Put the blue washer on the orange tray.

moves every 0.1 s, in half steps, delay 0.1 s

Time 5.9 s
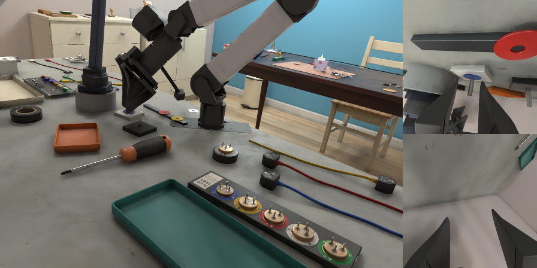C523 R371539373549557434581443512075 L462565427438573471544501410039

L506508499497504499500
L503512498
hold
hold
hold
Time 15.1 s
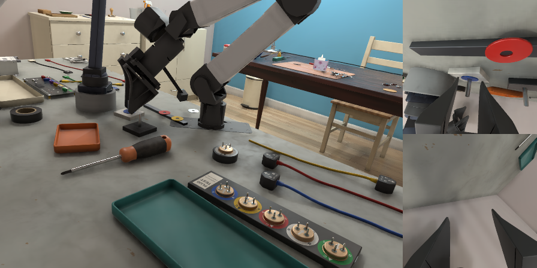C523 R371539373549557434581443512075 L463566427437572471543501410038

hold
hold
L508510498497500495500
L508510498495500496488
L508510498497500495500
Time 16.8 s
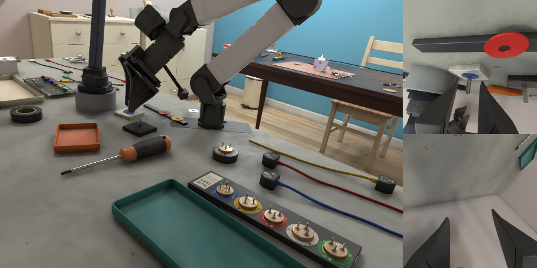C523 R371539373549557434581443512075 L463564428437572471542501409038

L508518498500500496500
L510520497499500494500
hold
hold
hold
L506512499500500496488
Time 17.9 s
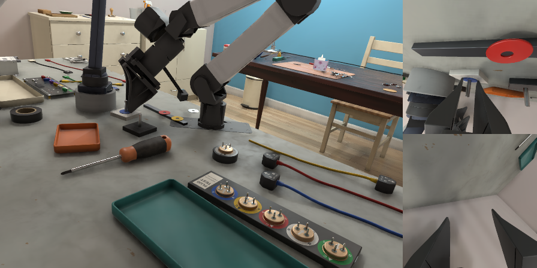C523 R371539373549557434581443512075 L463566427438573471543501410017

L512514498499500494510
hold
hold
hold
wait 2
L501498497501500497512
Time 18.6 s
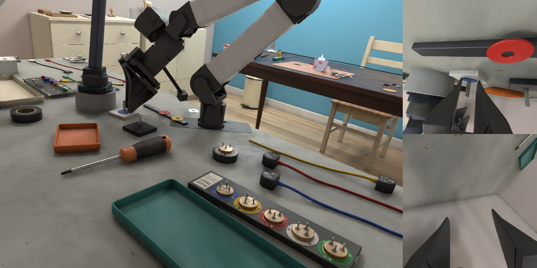C523 R371539373549557434581443512075 L463566427438573471543501410027

L494486497500502500500
L484482495501502502500
L474482494
L476492495
L486500496
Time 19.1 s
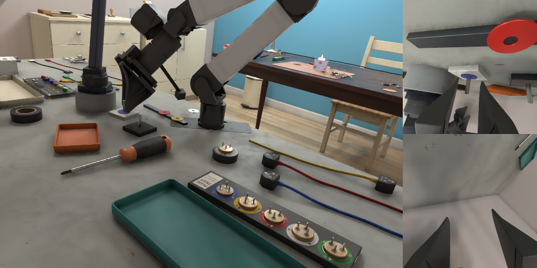C523 R371539373549557434581443512075 L461565426438573471542500409039

L495506498500500500500
L501514497
L507520496500502496500
L510520497500502496500
hold
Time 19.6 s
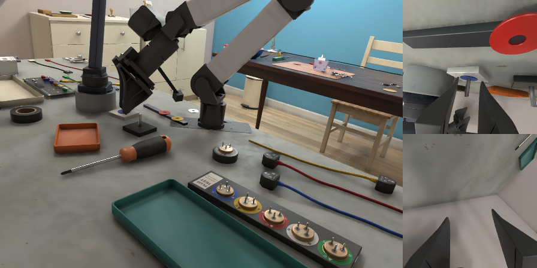C523 R371539373549557434581443512075 L460566426438573472542501409039

L509514500
hold
L508514498500500496494
hold
hold
hold
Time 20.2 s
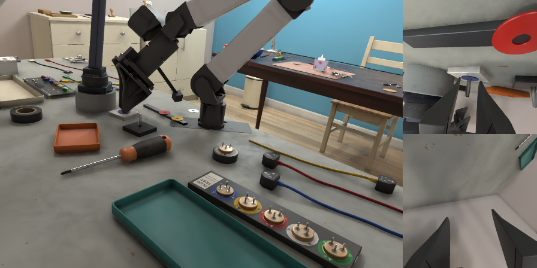C523 R371539373549557434581443512075 L460566426437573472542501409033

hold
hold
L513516499
L513516499499500494494
L513516499
L513516499499500494497
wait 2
L509506500500500496500
L503496498501500497500
L500486500500500500500
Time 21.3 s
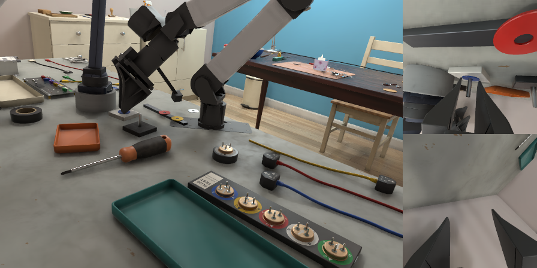C523 R371539373549557434581443512075 L460566426437572471543501409028

L498476501
L496476500501500502500
hold
hold
hold
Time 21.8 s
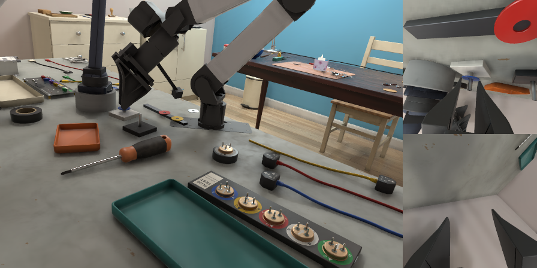C523 R371539373549557434581443512075 L459563426437573472542501409028

L497486499
L497480499
L497474499499502503500
L498472501
L498472501
L497470499
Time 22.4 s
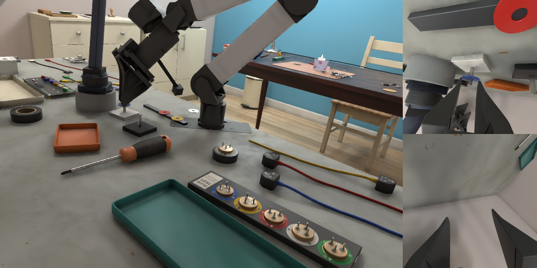C523 R371539373549557434581443512075 L460560426437572472542501409028

L497468499
L497466499
L497470495
L493474488500498500500
L487478473501494502500
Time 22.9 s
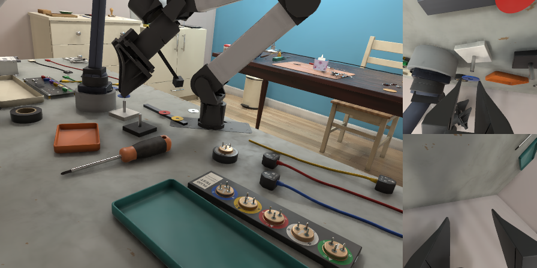C523 R371539373549557434581443512075 L459555425437572472542501409028

L479480459501488502500
L474484441499482503500
L469486428498478501500
L466490414498476501500
L464496406498476501500
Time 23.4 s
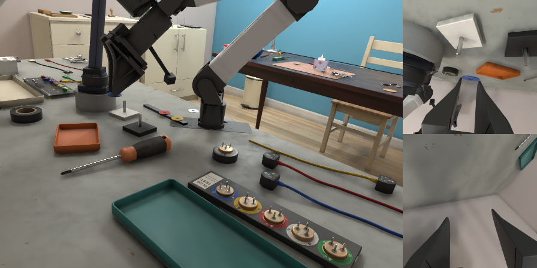C523 R371539373549557434581443512075 L455553413442573464554501416028

L463502401499476503500
L463506401498476501500
L467510408498474501500
L470514418498474501500
L477518435498478501500
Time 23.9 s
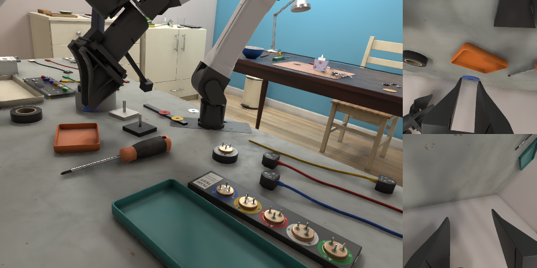C523 R371539373549557434581443512075 L448555392452573452571500429028

L483520450498482501500
L492524470
L499526482500494500500
L502520492
L505516497501498497500
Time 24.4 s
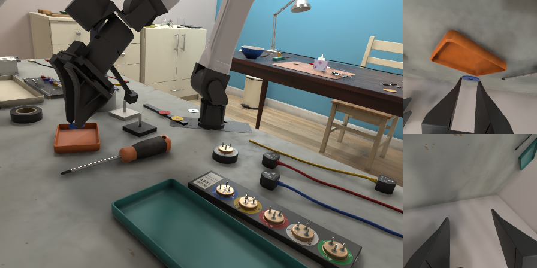C523 R371539373549557434581443512075 L446561384457573447577500436028

hold
hold
L503514505
L501520511501500497500
L501526511
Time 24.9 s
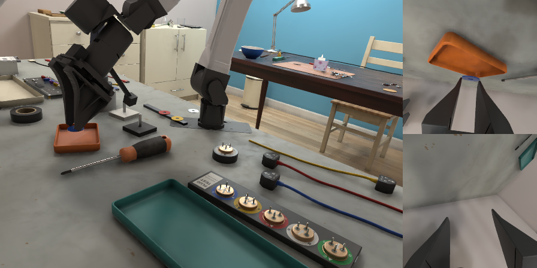C523 R371539373549557434581443512075 L446562385457573447577499437028

L500530512502500499500
L498530508502500499500
L500528504
L502524503
L503520505501500497500
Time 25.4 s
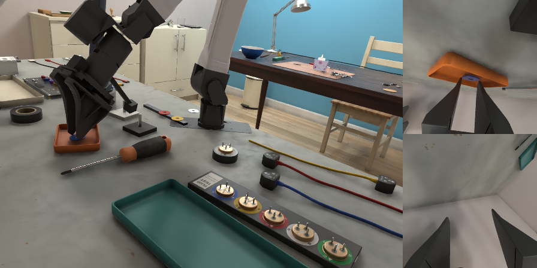C523 R371539373549557434581443512075 L446567386458574448577499436028

L503516505
hold
L508516507
hold
L509516509504500495509
hold
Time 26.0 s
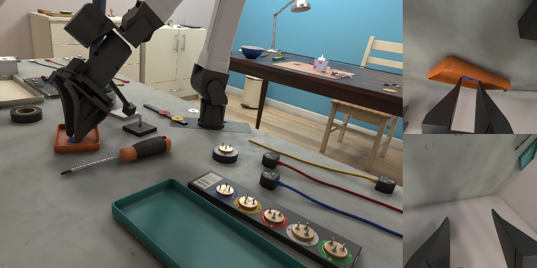C523 R371539373549557434581443512075 L445568386457573447577499436028

L509516509
hold
L509512509
L502490503502500499500
L497466502498500501500
L496440500
L496420500
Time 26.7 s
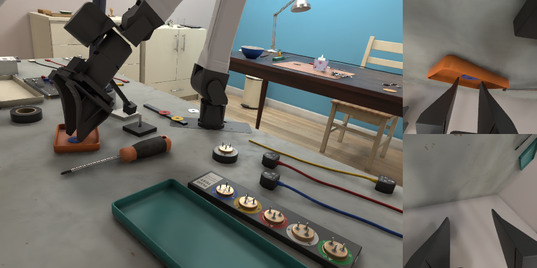C523 R371539373549557434581443512075 L446565386458574447577498436037

L500408509493500508500
L512410518491500512500
L526434531488500511500
L538460536488500507500
L537480537491500505500
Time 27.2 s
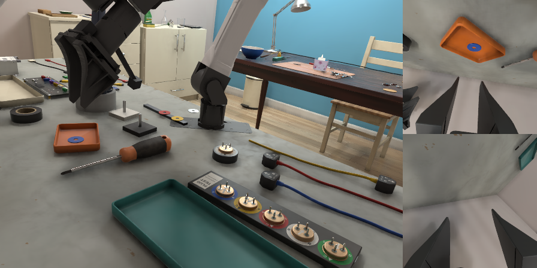C523 R371539373549557434581443512075 L449548390453568443577500436037

L535492531494498501500
L525500520
hold
hold
hold
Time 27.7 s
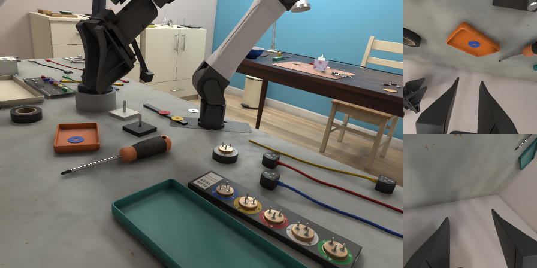C523 R371539373549557434581443512075 L453545394451564441577499436037

hold
hold
hold
hold
hold
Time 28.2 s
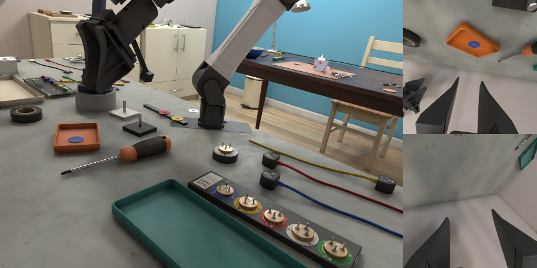C523 R371539373549557434581443512075 L453545394451564441576499436037

hold
hold
hold
hold
hold
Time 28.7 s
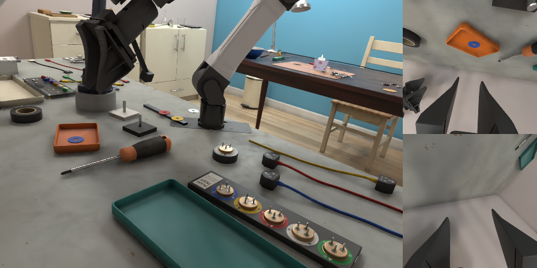C523 R371539373549557434581443512075 L453545394451564441576499436037

done
